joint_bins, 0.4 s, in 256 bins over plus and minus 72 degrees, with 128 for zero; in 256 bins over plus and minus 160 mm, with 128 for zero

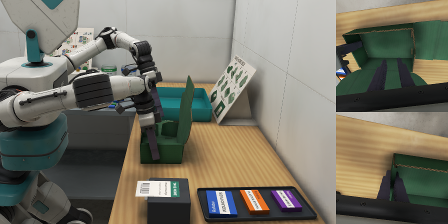R joints 112 29 -108 106 -85 75 -103, 476 -99 35, 21 -1 -98, 2 100 0, 9. L joints 121 35 -106 104 -74 65 -112, 498 69 128, 29 -27 -92, 3 96 -27, 28. Torso joints 238. Camera 431 -1148 564, 7 94 -33, 100 -7 3

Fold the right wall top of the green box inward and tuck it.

128 128 128 128 128 128 128 0 110 119 137 107 144 114 113 10 129
